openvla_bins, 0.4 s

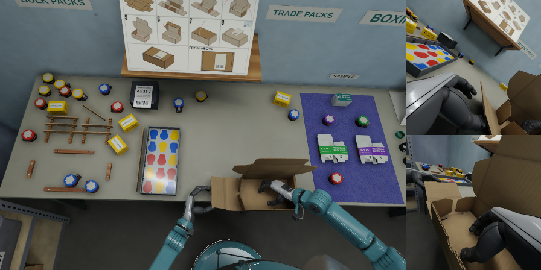R 259 255 1076, -41 52 75, -51 -81 29, 40, tips 15 19 125, 21 74 126, 4 75 125. L 33 247 1044, 90 -26 36, 41 81 -43, 52, tips 14 -13 124, 21 -80 126, 4 -80 125. Base. Camera 1095, 5 -40 -92

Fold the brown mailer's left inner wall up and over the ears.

128 128 128 128 128 128 121 128 128 128 128 128 128 128 127 129 148 121 122 80 162 133 137 129 128 128 128 128 128 128 128 128 128 128 128
